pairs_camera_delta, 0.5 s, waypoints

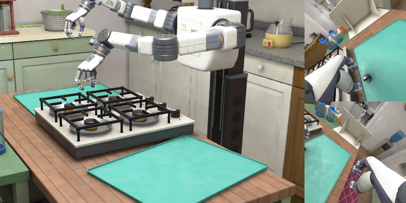R -374 -318 2224, -2 95 30, -85 14 -50, 21, tips 15 28 124, 24 65 125, 6 65 125, -10 41 65, -21 39 60. L -283 -69 1974, -1 95 30, 77 -19 61, 40, tips 15 -19 125, 24 -74 126, 7 -75 126, -10 -41 66, -22 -39 59. Base. Camera 628, 1 -95 -30

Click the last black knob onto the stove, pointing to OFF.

R: position x=+0 y=+0 z=+0 grip=+1 thumb thumb_x=+0 thumb_y=+0 thumb_z=+0 index index_x=+0 index_y=+0 index_z=+0 middle middle_x=+0 middle_y=+0 middle_z=+0 ring ring_x=+0 ring_y=+0 ring_z=-1 little little_x=+0 little_y=+0 little_z=+0 | L: position x=-9 y=+34 z=+14 rotation rx=+0.0 ry=-2.8 rz=-0.7 grip=-1 thumb thumb_x=+0 thumb_y=+0 thumb_z=+0 index index_x=+0 index_y=+0 index_z=+0 middle middle_x=+0 middle_y=-1 middle_z=+0 ring ring_x=+0 ring_y=+0 ring_z=+0 little little_x=+0 little_y=+0 little_z=+0 | base forward=+0 left=+0 turn_left=+0.0
